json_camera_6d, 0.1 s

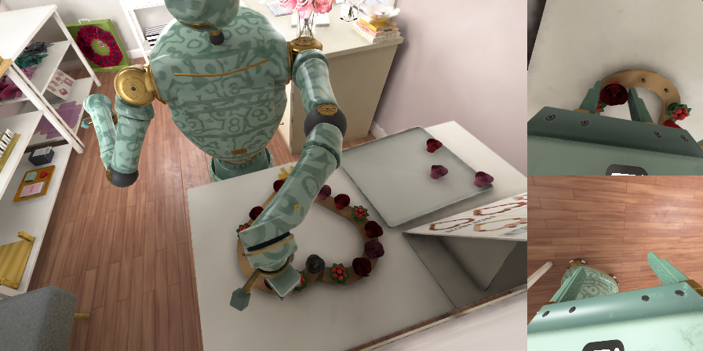R -613 -152 1084, -3 51 86, -51 -75 42, 110. L 21 231 542, 7 63 77, -63 -57 52, 46. Base. Camera 1398, -6 -64 -77
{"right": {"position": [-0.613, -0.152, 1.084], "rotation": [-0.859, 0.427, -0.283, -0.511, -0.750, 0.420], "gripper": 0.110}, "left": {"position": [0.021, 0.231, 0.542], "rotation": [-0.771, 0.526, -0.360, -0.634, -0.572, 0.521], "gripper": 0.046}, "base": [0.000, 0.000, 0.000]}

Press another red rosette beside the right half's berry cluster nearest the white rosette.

{"right": {"position": [-0.613, -0.152, 1.084], "rotation": [-0.859, 0.426, -0.283, -0.511, -0.750, 0.420], "gripper": 0.110}, "left": {"position": [0.021, 0.238, 0.552], "rotation": [-0.771, 0.525, -0.361, -0.633, -0.572, 0.521], "gripper": 0.034}, "base": [0.000, 0.000, 0.000]}
